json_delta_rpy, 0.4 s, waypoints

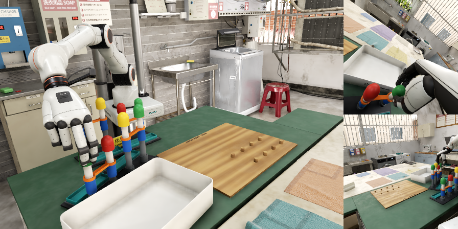R 769 -371 994, 6 1 -100, 100 4 6, 30, tips 22 39 176, 34 90 178, 9 92 178, -14 61 79, -32 59 72. Base. Camera 1417 -451 1317, -82 46 -34, 50 86 -6

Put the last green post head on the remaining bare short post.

{"arm": {"position": {"x": 0.0, "y": -0.2, "z": 6.8}, "rotation": {"roll": -0.5, "pitch": 0.1, "yaw": 0.0}, "grip": 0.26, "thumb": {"thumb_x": 0.0, "thumb_y": -2.8, "thumb_z": 0.0}, "index": {"index_x": 0.0, "index_y": 2.9, "index_z": -0.2}, "middle": {"middle_x": 0.0, "middle_y": 2.8, "middle_z": 0.0}, "ring": {"ring_x": -0.2, "ring_y": 0.3, "ring_z": -0.4}, "little": {"little_x": 1.1, "little_y": -0.3, "little_z": 0.6}}, "base": {"forward": 0.3, "left": -0.2, "turn_left": 0.0}}
